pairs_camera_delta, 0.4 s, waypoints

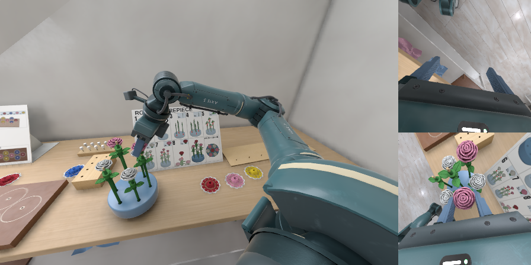R -179 45 412, -49 73 47, 10 -49 87, 45. L -453 299 68, 0 87 50, -73 34 -59, 110. Base. Head -43 30. Camera 482, 0 -87 -50

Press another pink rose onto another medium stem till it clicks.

R: position x=+1 y=+4 z=+3 rotation rx=+0.0 ry=+0.0 rz=+0.0 grip=-10 | L: position x=+0 y=+0 z=+0 | base forward=+0 left=+0 turn_left=+0.0 | head pan=+0.1 tilt=+0.0
